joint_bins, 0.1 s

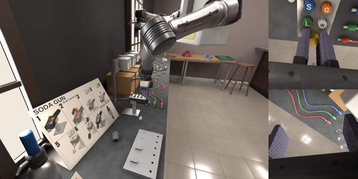R joints 25 93 -17 134 -83 91 16, 327 -402 510, 4 3 -100, 47 -88 -1, 94. L joints 76 23 -127 111 58 -57 -104, 354 94 169, 0 0 -100, -42 -91 0, 16. Torso joints 636. Base. Camera 517 824 549, -11 -90 -42, -99 11 1

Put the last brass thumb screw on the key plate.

128 128 128 128 128 128 128 255 129 127 127 128 128 129 95 84 128 128 128 128
